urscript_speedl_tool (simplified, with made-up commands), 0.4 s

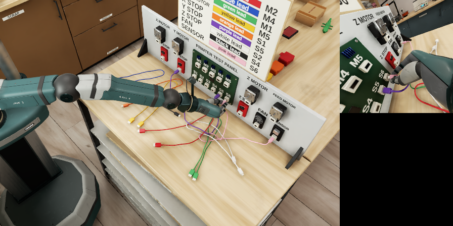R 207 933 783, 64 41 65, 65 17 -74, 0, tips 9 34 125, 16 53 126, 6 45 63. Base. Camera 1009, -1 78 62, 100 1 0

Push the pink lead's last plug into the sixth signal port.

speedl(in_tool([-0.010, 0.013, -0.032, -0.06, -0.01, -0.19]), a=5)
rq_move(255)
set_thumb([0.000, -0.003, 0.000])
set_index([0.001, 0.000, 0.000])
set_middle([0.000, 0.000, 0.000])
set_base([0.000, 0.000, 0.004])
